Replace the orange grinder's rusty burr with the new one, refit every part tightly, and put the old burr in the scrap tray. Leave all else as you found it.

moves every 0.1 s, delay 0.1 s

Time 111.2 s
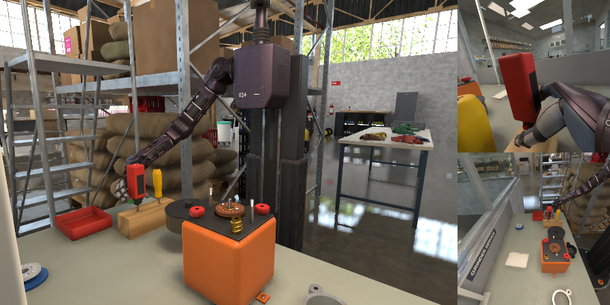C510 R427574442560556444446477419067t513499605i520579605m505579606r492534555l482533549e451526529

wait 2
R490492508
R480483516
R473475521502499501500
R472470522506496502500
R477465515514490504500
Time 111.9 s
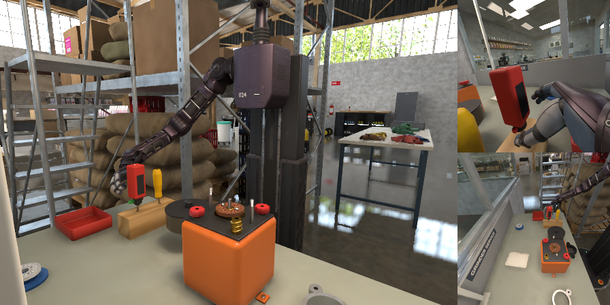C510 R420568448560557444446478419067t513499605i520579605m505579606r492534555l482533550e447521533

R486463507522485507500e463452502
R495462501527485512500
R502461497529488516500
R510463492527495521500
R518466488523502526500
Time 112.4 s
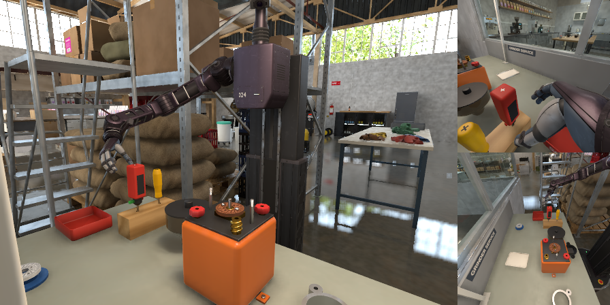C510 R413550452556581486467506406067t513499605i520579605m505579606r492534555l482533550e431498535

R528474482515509529500
R535482476507512530500
R535488475500512527500
R528493479496510520500
R516497488496506511500
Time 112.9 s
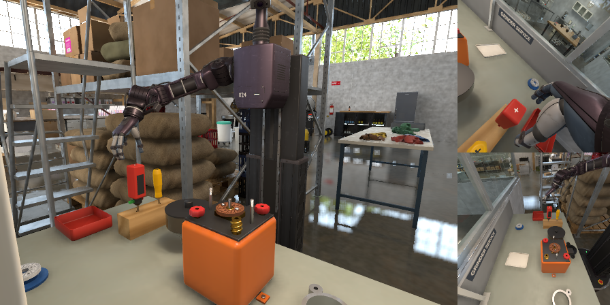C510 R426538444509599504449508414067t513499605i520579605m505579606r492534555l482533550e427491530

hold
R501500500
hold
R501500499
Rt500499500i499501500m500501500r500500501
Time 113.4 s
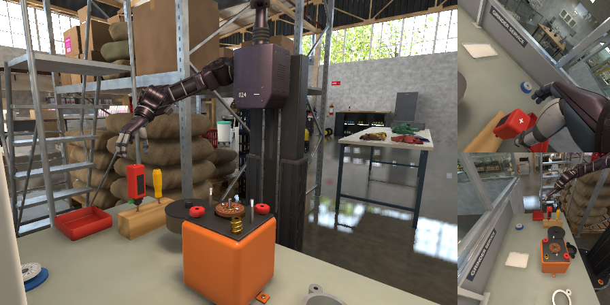C510 R429538441500600500444500417067t513499605i520579605m505579606r492534555l482533550e427494526

Rt500496500i499505500m500504500r500498510l501499503
Rt500493499i498508499m499507500r498508532l501500522
Rt500492499i498508499m498509500r496538545l498520539
Rm498507499r496552534l494551533
Rt500497499r499543514l491552514
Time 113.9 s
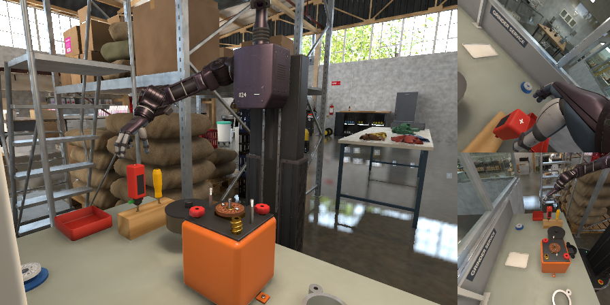C510 R429538440500600500444500417081t513493604i518587605m504585606r490542589l483533573e427495526

Rr501524500l497532498
Rm500501500r501511498l500513494
R501500500t500509501i500495501m500493500r501497499l501497501
R501504500i500488501m500488500r500490499l500498501
R501507500t500508501i500494501m500494500r500495500l500494503
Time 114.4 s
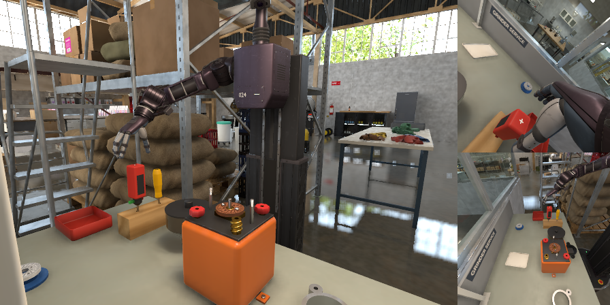C510 R429538440500600500444500417081t513492604i517588605m503588605r489587602l476585587e427495526

R501505499t500504500i500496500m500495500r500496500
Rt500504500m500499500
Rt500508500i500496500m500497500
R502500500t499500500i500499500
Rt500498500m500499500
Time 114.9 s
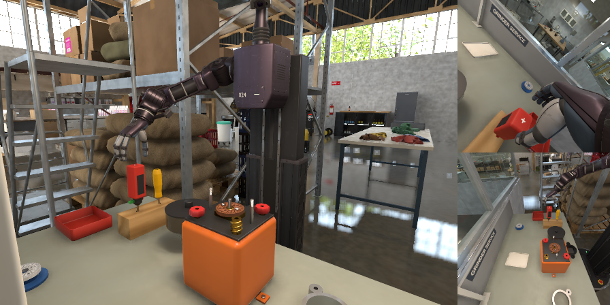C510 R429540440500600500444500417063t513503604i517578606m503579605r489578602l476579590e428495526

hold
hold
hold
R501513500500499500500t500504500m500499500r500499500
R500527500t500511500i500496500m500497500
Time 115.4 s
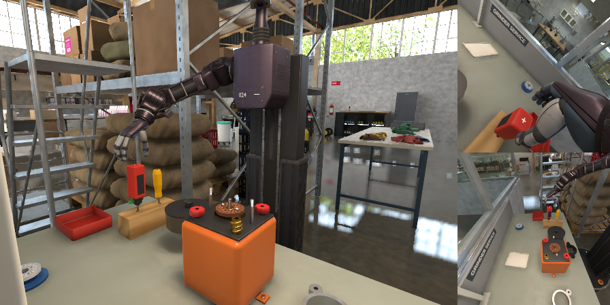C510 R429540440500600500444500417064t513501604i517578606m503578605r489578602l476579590e428496526

R500533499501499500500t500505500i500499500m500498500
R501532499t500497500m500500501
R501529500500499501500m500501500
R501524500
R501514500t500498500
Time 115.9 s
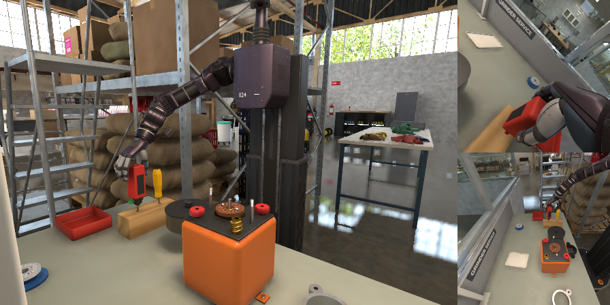C510 R429557440500600501446500416061t513503605i517577606m503576605r489578602l476579590e431502526

hold
hold
Rt500506500i500496500m500494500r500494500l500496501
Rt500512500i500489500m500488500r500488500l500489501
Rm500488500r500488500l500488501
Rt500510500i500490500m500488500r500488500l500488500
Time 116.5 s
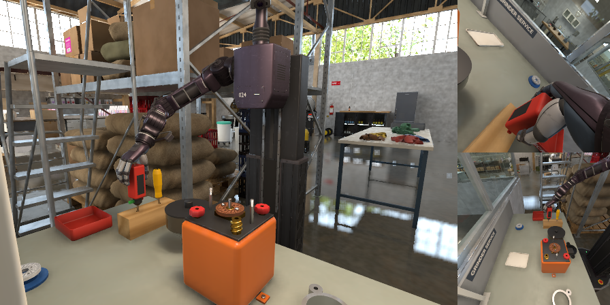C510 R429559440500600501446500416051t513508605i517572606m503571605r489572602l477573592e432504526

Rt500509500i500493500m500495500r500495500l500495500
Rt500498500i500494500m500501500r500499500l500495500
Rt500507499i500496499m500498499r500498499l500496500
R501500500t501524494i500488497m500492498r500496499
Rt504540486i500480494m500488497r501495499
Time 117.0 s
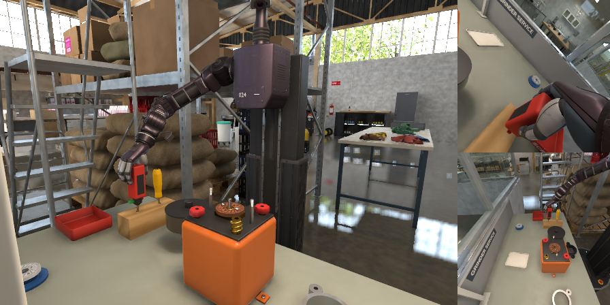C510 R429559440499600501446500416040t513511605i517563606m503564605r489563602l476561592e432504526

Rt504543482i499477493m501487496r501494499
Rt504543481i499475492m501485495l501498500
Rl501497500
Ri500474492
Rl500499500
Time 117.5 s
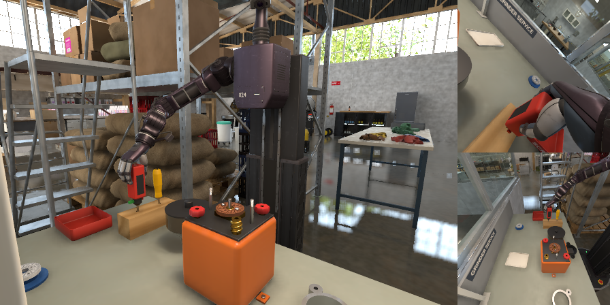C510 R429559440499600501446500416036t514515605i517563605m503563605r489562602l477557592e432504526

Rt503540484i499475493m500485496
R501497500t501534488i499479494m500487497r500495499
R501484500t501531490i500481495m500488497
R501469499t500526492i500483496m501490497r500496499
R501455500t499523494i500485496
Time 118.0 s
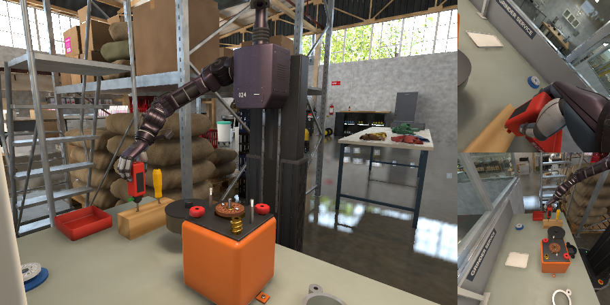C510 R429555440500600501446500416036t514514605i518563606m503563606r489562602l477556592e431503526

R501445500t499520495i500487497m501491498r501497500
R501442500t499526493i500485496m500490497
R501442499t502539486i499479494m500487496r501495499e488471497
R502443499t503543482i499476492m500486495r500493498e487463496
R505444498t504545481i499474492m501484495l500498500e488459494
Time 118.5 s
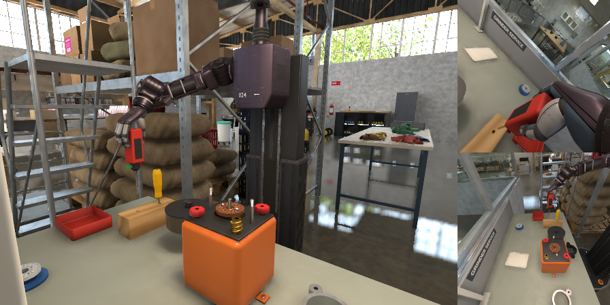C510 R429527440499600500446500416036t513514604i518562605m503562606r489562602l477556592e426491526

R513447494500499500500e490461489
R523454488500498500500t504545480r501494499e493465479
R535466481500496500500t503542482i500476492m500485495r501495499e495465471
R544479476500495500500t502536487i500480494m500487496r501496499e498465463
R548490474500495500500t501529492i499484496m500489497r501496499
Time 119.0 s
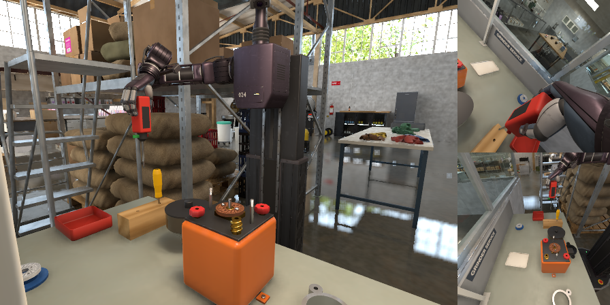C510 R440505434499600500449500414036t513514605i519562606m504562606r489561602l477555592e421472516

R549496474500495500500t500524494i498486497m500490497r501497500e507477454
R550498474500495500500t500520496i499488498m500492498r501498500e511472453
R550497474500494500500t500518497i500490498e516467453
R550498474500494499500t500525494i500486497m500491498r500497499e522468453
R550498474500495499500t502533490i499483495m500489497r500496499e528465454
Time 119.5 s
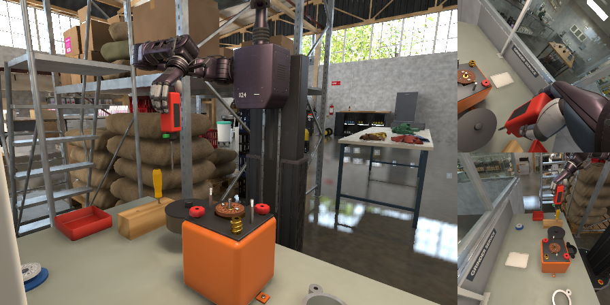C510 R466503420499600501458501409037t513512605i518562606m503562606r490562603l477555592e426457491

R550498474499495500500t503542484i499478493m500486495r500495499e534464456
R550497475499495500500t504545481i499476492m501485495r501494499e539465459
R550498474500495500500t504545480i500475491e543469461
R549499474500495500500t504544482i500476492e543481464
R548503472500496500500t503540485i499478493m500486495e540498465
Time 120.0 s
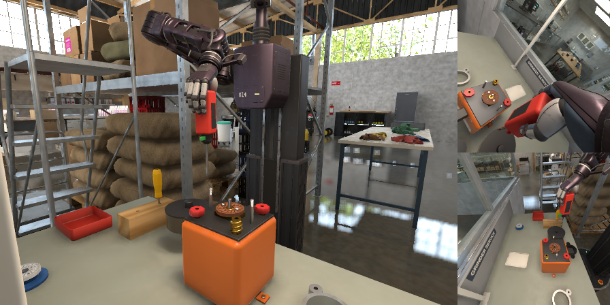C510 R492503406500600501467501406036t513513605i518561606m504562606r490562603l477555592e445439468

R545506471t502535489i498481495m500487496r500495499
R536507475499499500500t501526493i499486496m500490497r500496499e527519473
R527506481t500520496i500489498m500492498r500497499e516527480
R514503491t500516497i500491498m500493498r500498499e507520489
R505501498
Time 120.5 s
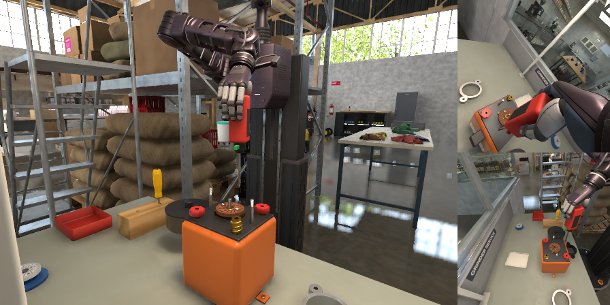C510 R511507393499600501469501405037t513512605i518562606m503562606r489561602l477555592e462444452

Rt501525494i499487497m501491497
Rt503537488i499481495m501488496r501497499
Rt504545481i499476492m501485495r501495499
Rt504546480i500475491m500485494
R500498501m500484494
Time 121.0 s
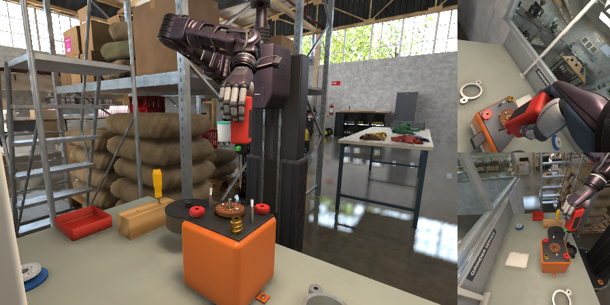C510 R511507393500600500469500405036t513513605i517561606m504562606r490561602l477555592e463446451

Rt504544481
Rt503540485i498478493m500486495
Rt502533490i498482495m500488496r500497500
Rt501524494i499487497m500490497r500498500
Rt500519497i500490498m500492498
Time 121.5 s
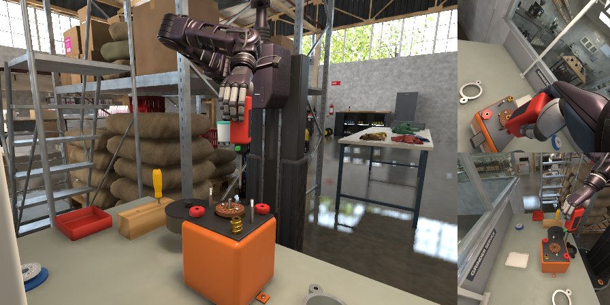C510 R511507393500600500469500405036t513513605i517562606m503562606r489562602l477555592e463446451

Rt500515498i500492499m500493498
R502499502t500517497
Rt501526494i499487497m501491497
Rt503536489i499481495m501488496r501496499
R501498501t504545482i499476492m501485495r501495499
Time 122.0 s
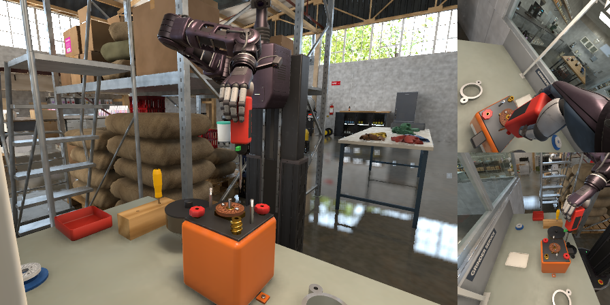C510 R511507393500600500469500405037t513512605i517561606m503561606r489561602l477555592e463446451

Rt504546480i500475491m500484494r501494499
R496499496i500474491e497506500
R487501488t503542482i500476492r500495499e491516501
R480504481t502537486i499479493m501486495e491513502
R477505479t501530491i500483495m501488496r500496499e495504502
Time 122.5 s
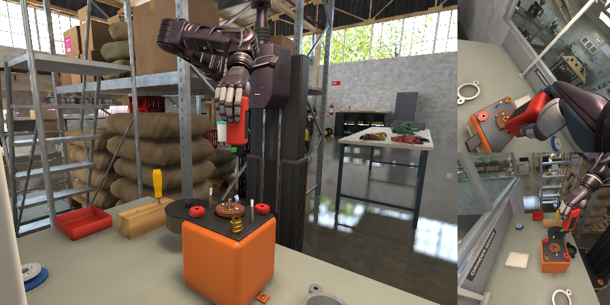C510 R508508390500600500469500405036t513513605i517562606m503561606r489561602l477555592e461450451

R482508483t500522495i500487497m501490497r501497499
R491511490t499518497i500490498m500492498r501498500
R497513496t499516498i500491499r500499500
R500511499t500519496i500490498r500499500
R501507501t501529493i500486497m500490497r500497499e499510499
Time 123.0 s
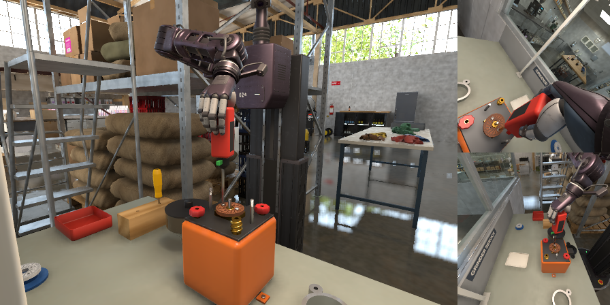C510 R501514383500600500469500405037t512511605i517561606m503561606r489561603l477555592e460454451

R501506501t503540486i500480494m501487495r501496499
R501506501t504546480i499476491m501485494r501495499
Rt504547479i499475491
Rm500484494r500495499
Rt504545480
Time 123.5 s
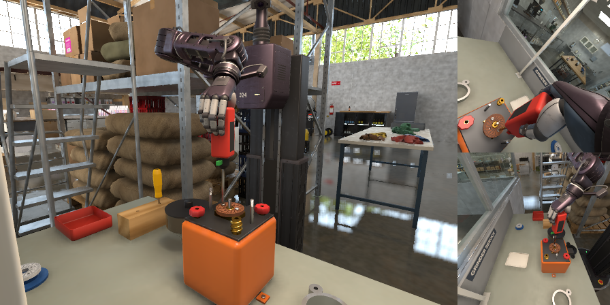C510 R501514383499600499469499405035t513513605i516561605m504561605r490561602l477555592e459456451

Rt503543483i500476493m500485495
Rt501535488i501480494m501487496r501497499
Rt499527493i501485496m501490497r501498500
Rt498521496i501488498m501491498r500499500
Rt498518497i500491498m500493498
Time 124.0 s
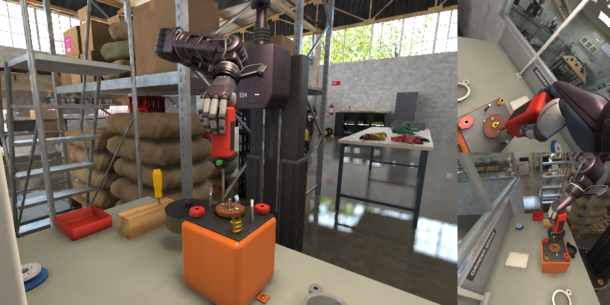C510 R501514383499600499469499405036t513512605i518561605m503561605r490561602l477555592e459456451

Rt500524495i500488498m500491498
Rt502535490i500483496m500489497r501497500
Rt505546481i499477493m501485495r501495499
Rt505547480i499476492
hold
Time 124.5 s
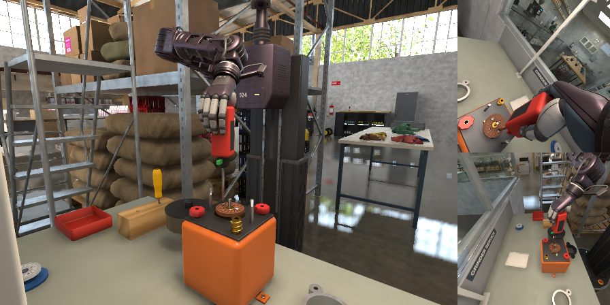C510 R501514383499600499469499405036t512513604i517561606m503561605r490561602l477555592e459456451

Ri500475491
Rt504543482i499476492
Rt503540485i499478493m500486495r500496499
Rt502534489i499482495m500488496
Rt501528493i500485497m500490497r500498500
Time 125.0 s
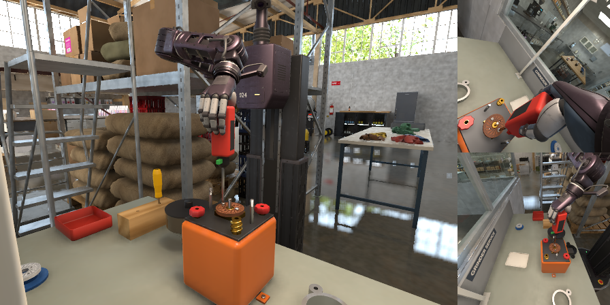C510 R501513383499600499469499405036t513513605i518561606m504561605r489561602l477555592e459456451

Rt501528493
Rt501529493
Rt501531492i499484496m500489497
Rt502537488i499481494m500488496r501496499
Rt503542484i500478493m501486496
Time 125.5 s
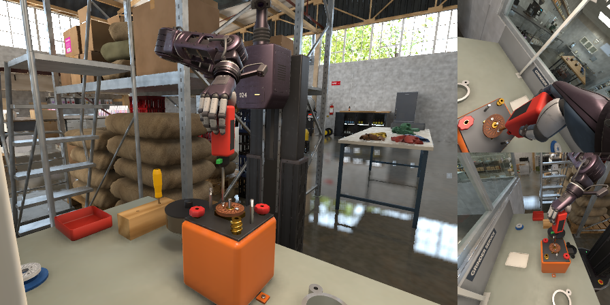C510 R501513383499600499469499405036t513512604i517561606m503561605r489561602l477555592e459456451

Rt504545481i500476492m501485495r501495499
Rt504547480
Rt504546481i499476492
Rt504545481
Rt503542484i499478493m500486496r500496499
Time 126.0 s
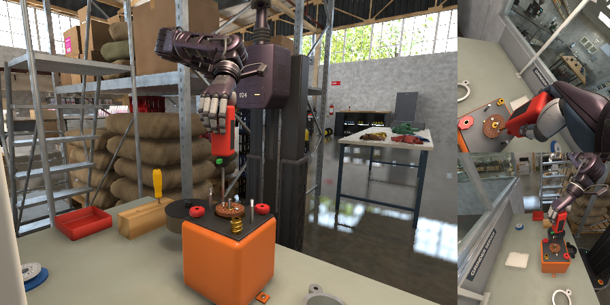C510 R501513383499600499469499405036t513513605i518561606m504561605r490561602l477555592e459456451

Rt503539486i499480494m500487496
Rt502537488i499481495
Rt502535489i500482495m501488497r500497500
Rt502534490
hold
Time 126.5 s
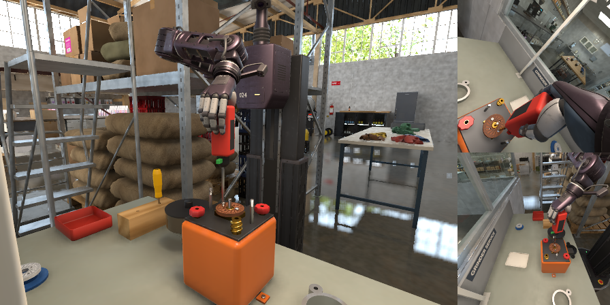C510 R501513383499600499469499405036t513513604i517561606m503561605r489561602l477555592e459456451

Rt502533490
Rt502535489r501496499
Rt502537488i500481494
hold
hold
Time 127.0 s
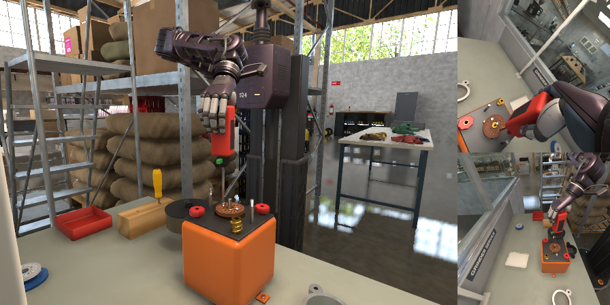C510 R501513383499600499469499405036t513513604i518561605m504561605r489561602l477555592e459456451

R500506500t503539486i499479494m500486496
R501498500t503540486
R502489501t503541485
R510486505t503540485i499478493m500486495
R520487510t503538487i499479494
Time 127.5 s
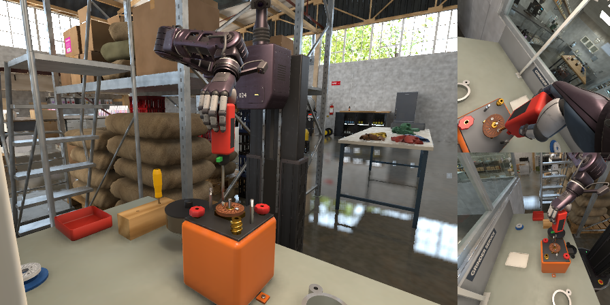C510 R501511383500600500469500405036t513513605i518561606m504561606r489561603l477555592e459455451

R527491514t503536488i499480494m500487495e509498495
R528494514t502535489i498481495m500487496
R525496512t502534490i498482495m500488496
R521497510t502533490
R513498506t501532491
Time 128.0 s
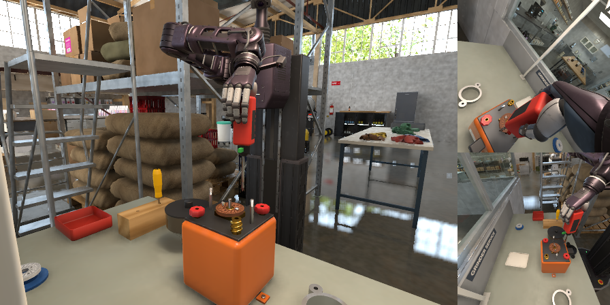C510 R514508389499600500469500405036t513513605i517561606m503561605r489561602l477555592e464453449

Ri500482496
Rt501533490i500482495
hold
hold
hold
hold
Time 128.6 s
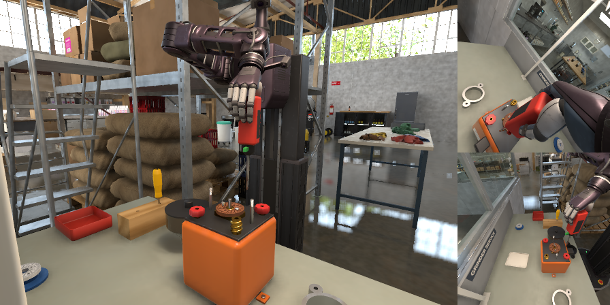C510 R516508390500600500469500405036t513512605i517561606m503561605r489561602l477555592e466453448

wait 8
Rt500533490
hold
R499499497
R494500486
R490502477
R488504472
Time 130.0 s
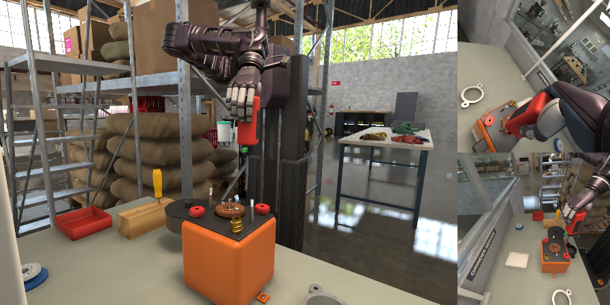C510 R515508387500600500469500405036t513512605i517561606m503561605r489561602l477555592e466453448

R489506474
R493511484
R497513494e500519498
R499512500e500517498
R500509501e499509500
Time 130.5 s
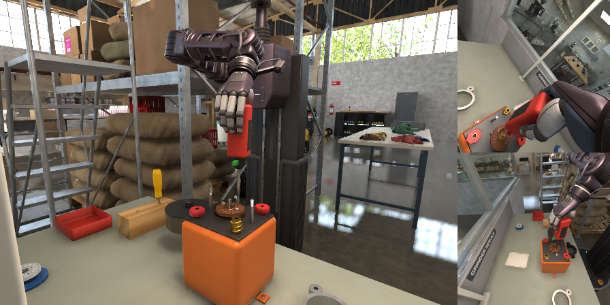C510 R510513377499600501470500405036t513512605i517561606m503561605r489561602l477555592e468460446

hold
Rt500535489i500481495
R501505500t501536488m501488496
Rt501537488
hold
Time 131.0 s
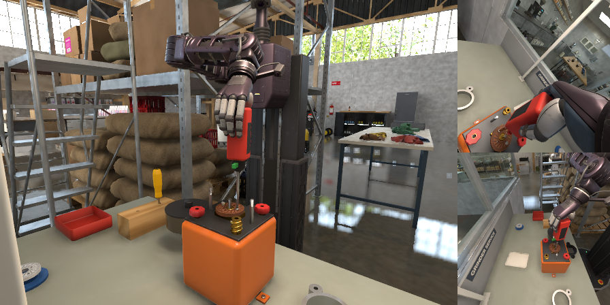C510 R510514377499600499469499405036t512512605i517561606m503561605r489560602l477555592e468462446

hold
Rt501536489
hold
hold
Rt501535490r500497499
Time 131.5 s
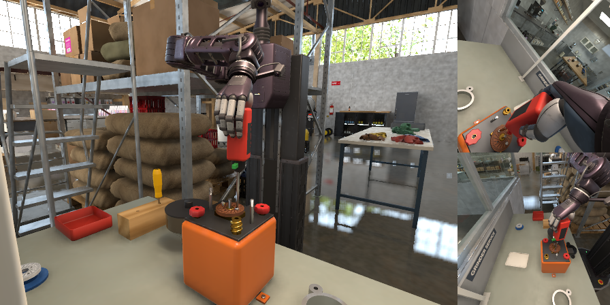C510 R510514377499600500469499405036t512512605i517561606m503561605r489561602l477555592e468462446

hold
hold
hold
hold
hold
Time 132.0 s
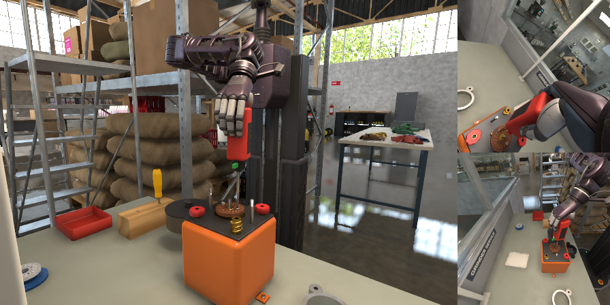C510 R510514377499600500469499405036t512512605i517561606m503561605r489560602l477555592e468462446

hold
hold
hold
hold
hold
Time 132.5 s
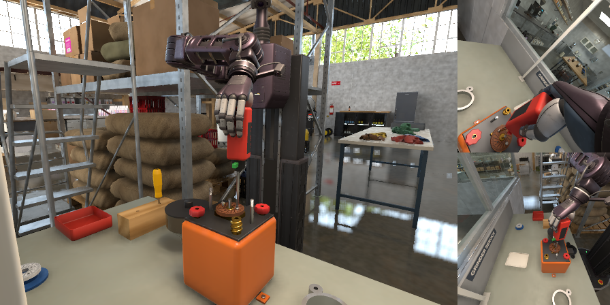C510 R510514377499600500469499405036t512512605i517561606m503561605r489560602l477555592e468462446

hold
hold
hold
hold
hold
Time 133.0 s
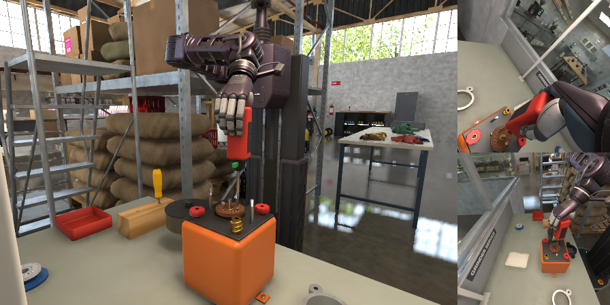C510 R510514377499600499469499405036t512512605i517561606m503561605r489560602l477555592e468462446

hold
hold
Rt501536489m501489497
hold
hold
